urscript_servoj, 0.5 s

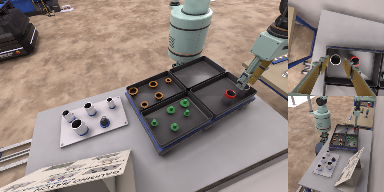R joints 97 39 123 0 17 -13, -49 -625 171, 0 0 -100, -100 -9 0, 63. Torso joints 223. Base. Camera -647 -920 666, 16 62 -77, 94 -32 -7
servoj([1.6978, 0.6877, 2.1504, 0.0049, 0.3043, -0.2207])
rq_move(164)
set_torso([0.223])
set_base([0.000, 0.000, 0.0000])

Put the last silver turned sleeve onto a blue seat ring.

servoj([1.6983, 0.7253, 2.1559, 0.0056, 0.2598, -0.2221])
